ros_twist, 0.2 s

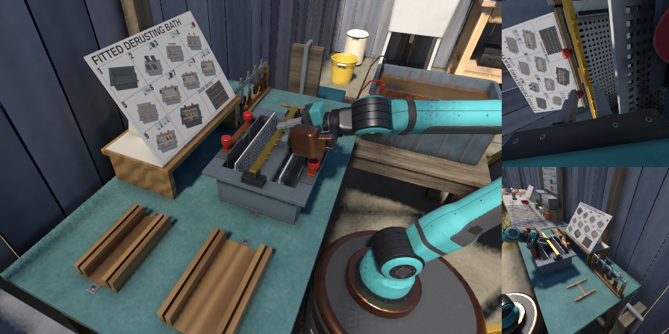R 446 119 172, 90 11 -43, -42 -5 -90, 29. Base. Camera 164 759 639, 39 -65 -65, -86 -52 0

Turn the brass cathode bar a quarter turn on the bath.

twist: {linear: {x: 0.026, y: 0.004, z: -0.022}, angular: {x: -0.02, y: -0.01, z: -0.01}}
gripper: {position: 0.029}
cmd_vel: {linear: {x: 0.000, y: 0.000}, angular: {z: 0.00}}
